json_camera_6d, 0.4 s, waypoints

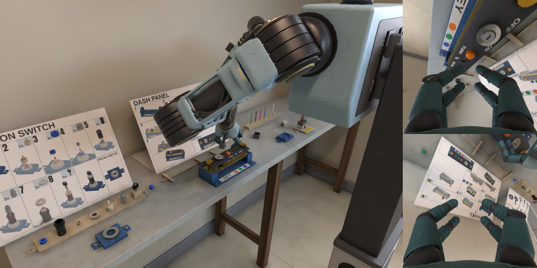R 84 -226 1134, -54 71 46, -19 43 -88, 40, tips 19 -28 131, 19 28 131, -19 28 131, -19 -28 131. L 108 29 1118, 16 50 85, -96 -13 26, 18, tips 18 18 131, 19 -17 131, -19 -17 131, -19 17 131. Base. Camera 1454, 1 -90 -44
{"right": {"position": [0.084, -0.226, 1.134], "rotation": [0.819, 0.565, 0.095, -0.192, 0.428, -0.883], "gripper": 0.040, "thumb": [0.019, -0.028, 0.131], "index": [0.019, 0.028, 0.131], "middle": [-0.019, 0.028, 0.131], "ring": [-0.019, -0.028, 0.131]}, "left": {"position": [0.108, 0.029, 1.118], "rotation": [-0.242, 0.856, -0.457, -0.957, -0.132, 0.258], "gripper": 0.018, "thumb": [0.018, 0.018, 0.131], "index": [0.019, -0.017, 0.131], "middle": [-0.019, -0.017, 0.131], "ring": [-0.019, 0.017, 0.131]}, "base": [0.000, 0.000, 0.000]}

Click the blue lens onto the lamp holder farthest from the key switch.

{"right": {"position": [0.083, -0.226, 1.135], "rotation": [0.820, 0.564, 0.095, -0.192, 0.428, -0.883], "gripper": 0.041, "thumb": [0.019, -0.029, 0.131], "index": [0.019, 0.029, 0.131], "middle": [-0.019, 0.028, 0.130], "ring": [-0.019, -0.028, 0.131]}, "left": {"position": [0.107, 0.021, 1.116], "rotation": [-0.214, 0.859, -0.465, -0.966, -0.117, 0.229], "gripper": 0.027, "thumb": [0.018, 0.022, 0.131], "index": [0.019, -0.022, 0.131], "middle": [-0.019, -0.022, 0.131], "ring": [-0.019, 0.022, 0.131]}, "base": [0.000, 0.000, 0.000]}
